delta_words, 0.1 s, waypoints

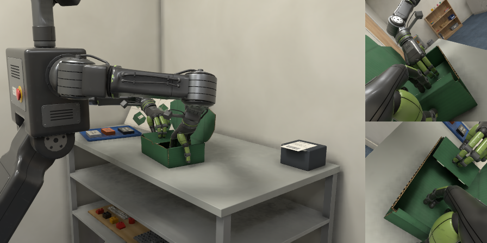R -6 418 1363, 7 99 -12, -50 14 86, 78, tips 15 -2 124, 24 91 125, 6 91 125, -10 41 65, -21 39 59. L -98 378 1528, 21 92 -34, -47 40 79, 38, tips 15 -22 124, 24 -74 125, 6 -75 125, -10 -40 66, -21 -39 59. Base. Camera 442, 0 20 98, 100 0 0

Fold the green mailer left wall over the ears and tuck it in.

R down 9 near 2 tipnear 1 close 1t499500500i500502500m500500500l499500499 L left 3 down 10 away 4 tipaway 1 ccw 1 tipright 3 close 21t501494499i499506499m500503499r500499497l501500498 B500500500
